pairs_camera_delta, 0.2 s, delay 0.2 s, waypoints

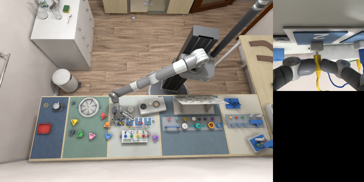R -156 303 1430, 18 96 21, 98 -18 -2, 5, tips 0 -16 157, 30 126 156, 0 12 162, -30 126 155. Base. Camera 2279, 3 -33 -94

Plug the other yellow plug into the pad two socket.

position x=+2 y=+1 z=+5 rotation rx=+0.0 ry=+0.1 rz=+0.1 grip=-5 thumb thumb_x=+0 thumb_y=+8 thumb_z=-5 index index_x=+0 index_y=+0 index_z=+0 middle middle_x=+0 middle_y=-15 middle_z=-10 ring ring_x=+0 ring_y=+0 ring_z=+0 | base forward=+0 left=+0 turn_left=+0.0
